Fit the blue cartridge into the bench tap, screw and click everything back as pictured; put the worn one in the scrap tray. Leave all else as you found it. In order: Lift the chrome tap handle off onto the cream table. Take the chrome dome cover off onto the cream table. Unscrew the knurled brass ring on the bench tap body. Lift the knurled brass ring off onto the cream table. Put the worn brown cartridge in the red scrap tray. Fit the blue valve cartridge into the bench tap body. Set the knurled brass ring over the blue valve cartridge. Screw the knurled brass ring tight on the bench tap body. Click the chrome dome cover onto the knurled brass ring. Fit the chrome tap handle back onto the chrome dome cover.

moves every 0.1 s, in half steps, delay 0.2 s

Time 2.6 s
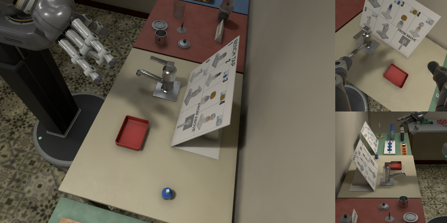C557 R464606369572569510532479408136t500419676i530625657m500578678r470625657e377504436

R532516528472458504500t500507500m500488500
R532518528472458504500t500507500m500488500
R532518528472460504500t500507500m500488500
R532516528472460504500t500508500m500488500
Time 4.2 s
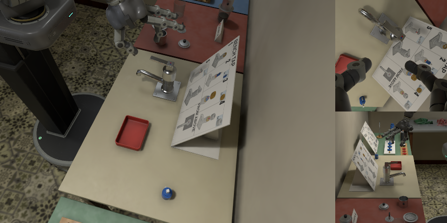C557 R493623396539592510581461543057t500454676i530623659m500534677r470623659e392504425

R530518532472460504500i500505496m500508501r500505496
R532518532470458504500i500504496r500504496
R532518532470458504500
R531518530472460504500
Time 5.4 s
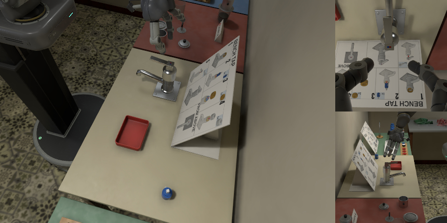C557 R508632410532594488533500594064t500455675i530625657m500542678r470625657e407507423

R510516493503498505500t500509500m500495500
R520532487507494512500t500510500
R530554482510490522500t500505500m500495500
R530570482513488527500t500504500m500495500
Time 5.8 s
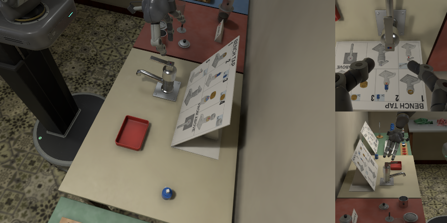C557 R511637408526596492530499595053t500462676i530625657m500539678r470625657e412509420

R520572487513492520500m500495500
R507562496509494511500i500499501m500497499r500499501
R500546500t500508498i500495504m500488497r500495504
R499536502500500500500t500502500i500500501m500496500r500500501
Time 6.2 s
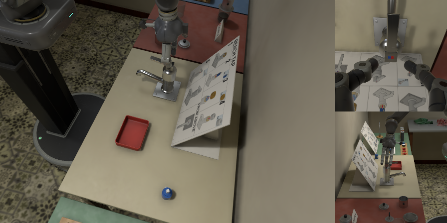C557 R514651406513599501525496597046t500464676i530625657m500534678r470625657e429519410

R499522502t500506499i500496504m500491499r500496504
Rt500497501i500503498m500505502r500503498
Rm500505501
hold
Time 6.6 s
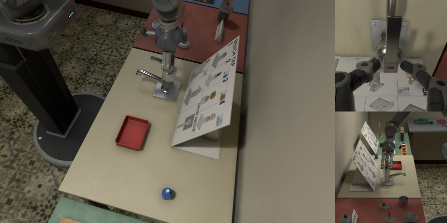C557 R514656406513599501525496597037t500468675i530623658m500528678r470623658e432521409

Rt500503500m500496500
R501502498t500511500m500488500
Rt500511500
R500502500t500511500m500494500
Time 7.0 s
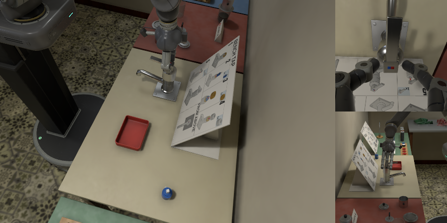C557 R514656406513599501525496597034t500469676i530625657m500527678r470625657e432521409

Rt500504499i500499501m500492497r500499501
Rt500512495i500496504m500477490r500496504
Rt500521490i500492507m500464482r500492507
Rt500523489i500491507m500464481r500491507
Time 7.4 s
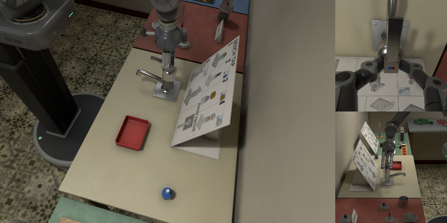C557 R514656406513599501525496597022t500476675i530622659m500521677r470622659e432521409

Rt500525489i500492506m500462481r500492506
Ri500492506r500492506
R500496500i500492505r500492505
R500488500i500492505r500492505
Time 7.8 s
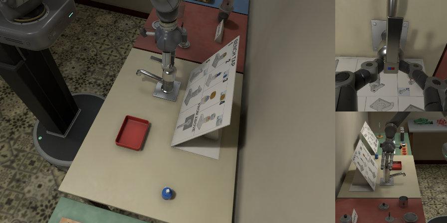C557 R514656406513599501525496597021t500476675i530612667m500521677r470612667e432521409

R500478500
R498462501i500493504r500493504
R495460509500498500500
R487478530501494496500i500494503r500494503
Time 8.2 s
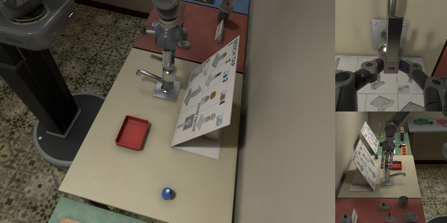C557 R514651406513599501525496597021t500476675i530603673m500521677r470603673e430519410

R477500552502490492500
R469524570501482488500i500497501r500497501
R467544580501474484500i500496501r500496501
R465558579502472480500
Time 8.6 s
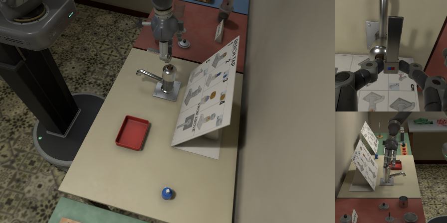C557 R510651417519598503516494599021t500476675i530598675m500521677r470598675e425516413

R467566572502472478500
R469572564502472480500
R473578557500474479500
R478588546498476479500
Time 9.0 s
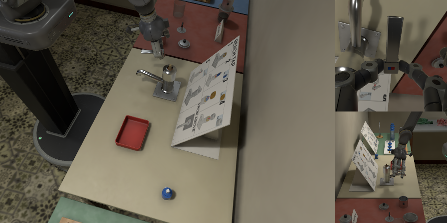C557 R503666433532594509494492599021t500476675i530595676m500521677r470595676e429517416

R483592537497476480500
R490582520498484487500e577558528
R494568505500494494500t500520492i500499501m500469486r500499501e561552511
R497546497t500508498i500500501m500487496r500500501e541538508
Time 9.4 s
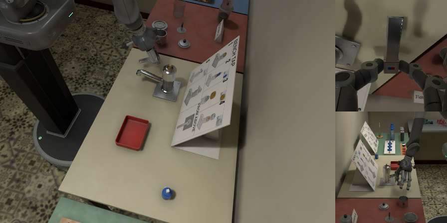C557 R500685441542589514477496597021t500476675i530595676m500521677r470595676e445527425

R498528499t500499500i500500499m500501500r500500499e524524505
R500512500t500498500i500500499m500502500r500500499e510512503
R501504498t500497500m500502500e502504501
R499502498t500496500i500501500m500503500r500501500e502502501
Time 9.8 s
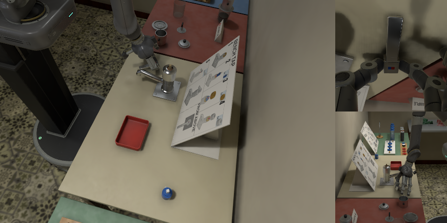C557 R499692441543589515476496597026t500474675i530595675m500524678r470595675e451533426

Rt500491500i500511495m500509500r500511495e502500501
Rt500493500i500520489r500520489
Rm500506500
Ri500514490r500514490
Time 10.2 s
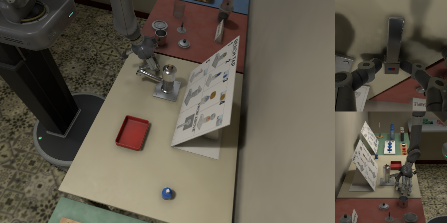C557 R499692441543589515476496597040t500468675i530605671m500530678r470605671e451533426

Ri500511492r500511492
Rt500499500i500508494r500508494
Ri500506496r500506496
R500498500
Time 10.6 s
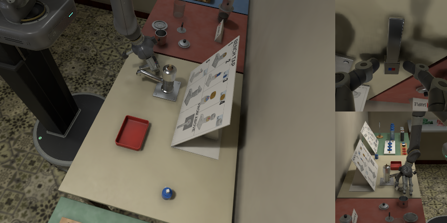C557 R499692441543589515476496597043t500466675i530622659m500533678r470621659e451533426

R500480500i500502498r500502498
R500460500t500496500m500504500
R501434496499506502500t500488500m500512500
R504414493501516504500t500485500m500515500
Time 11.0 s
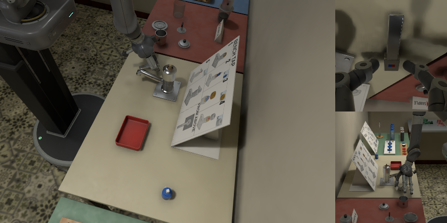C557 R499686441543589514477496597048t500464676i530624657m500535678r470624657e447530426

R508404486500526508500
R512406472499534510500
R520412458499536510500
R527422443500538508500
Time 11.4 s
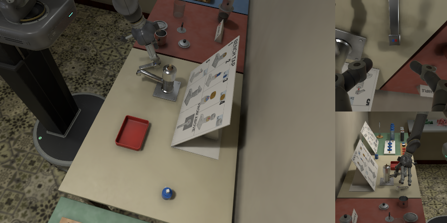C557 R501665436540591505498495600073t500451676i530625657m500548678r470625657e429516427

R531436430500540508500
R533450420500540508500
R537468415498538506500
R537484415497534503500
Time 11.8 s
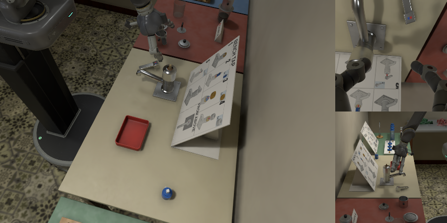C557 R508652420535593494528496596074t500450675i530625657m500548678r470625657e420512428

R530506432498524501500
R519528456498512501500
R509542477
R502550492498502499500t500504500m500497500
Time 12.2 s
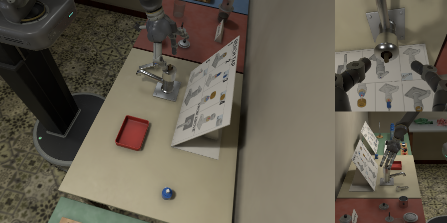C557 R513654407532594488542497591075t500450675i530625657m500548678r470625657e427515427

R500548500t500512500m500488500
R499540502t500512500m500488500
R500522500t500512500m500488500
Rt500504500i500498502m500493499r500498502
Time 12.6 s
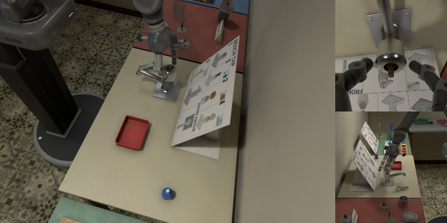C557 R514664406532594487543498590058t500458676i530625657m500539678r470625657e434520427

Rt500513497i500495505m500479494r500495505
R500502500t500523493i500493506m500464487r500493506
Rt500526492i500493506m500461485r500493506
Rt500528492i500492506m500459485r500492506
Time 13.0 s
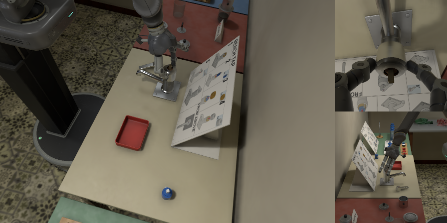C557 R514665406532594487543498590053t500461675i530621660m500537677r470621660e435520428

Ri500492506r500492506
Ri500492506r500492506
Ri500492505r500492505
Ri500492505r500492505
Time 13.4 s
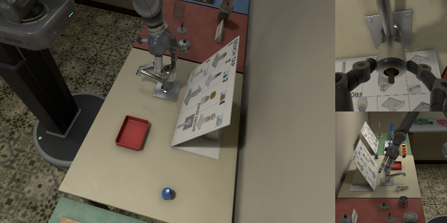C557 R514665406532594487543498590052t500462675i530612668m500537677r470612668e435520427

hold
Ri500494503r500494503
hold
R499492502i500496502r500496502
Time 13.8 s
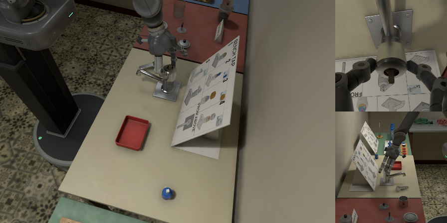C557 R514665406532594487543498590052t500462675i530603673m500537677r470603673e435520427

R499480502i500496502r500496502
R498456499
R499438498
R499434496i500497501r500497501
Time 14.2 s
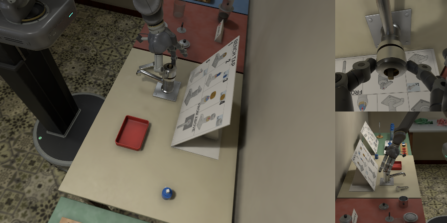C557 R514660406532594487543498590052t500462675i530598675m500537677r470598675e431518427

R498440491
R493458467500502500500e469486493
R485478435500504500500
R479494413500506500500
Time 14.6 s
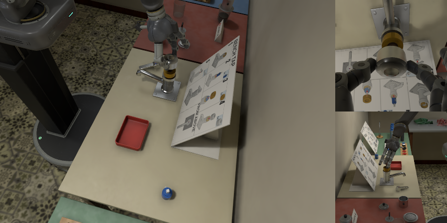C557 R513648403532594487543498590052t500462675i530595676m500537677r470595676e422513426

R477506400500510500500
R476512397502512501500
R475516399499512502500
R475518399499514502500
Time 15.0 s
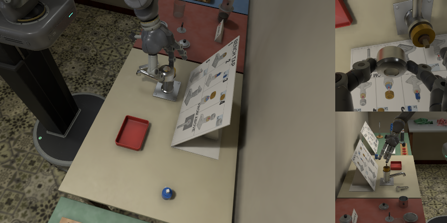C557 R508648382531594485549497587052t500462675i530595676m500537677r470595676e421513417

R476522402500514500500
R476524402500512500500
R474526401498512499500
R474528401498514499500
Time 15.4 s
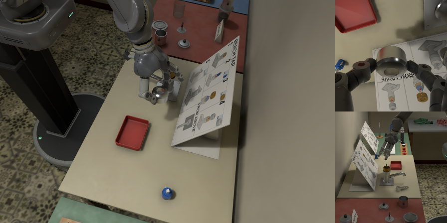C557 R502653357529594482558498581052t500462675i530595676m500537677r470595676e423517407

R476530402500512500500
R476534404500512500500
R475536405498514499500
R477538408498512499500
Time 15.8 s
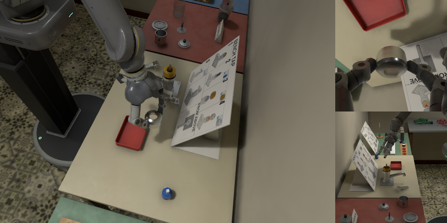C557 R496661335526594480566498575052t500462675i530595676m500537677r470595676e426523394

R479542408499512498500e512540445
R478548410499514498500
R479554415498512499500
R480564424498510499500
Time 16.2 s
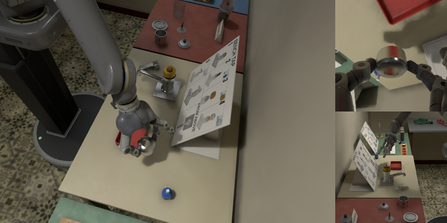C557 R491671315525594477573497568052t500462675i530595676m500537677r470595676e428532382

R482572432498508499500
R489570457499506498500
R496562484t500522494m500466489
R501544498498500499500t500508498m500487497
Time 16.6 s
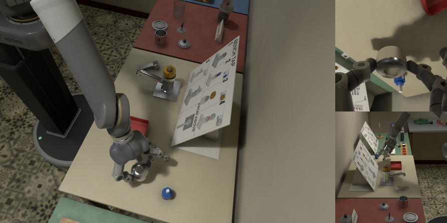C557 R488686302524594476577497564052t500462675i530595676m500537677r470595676e431545369

R499526502t500499500m500501500
R499512502t500498500m500502500
Rt500497500m500502500
Rt500496500m500503500
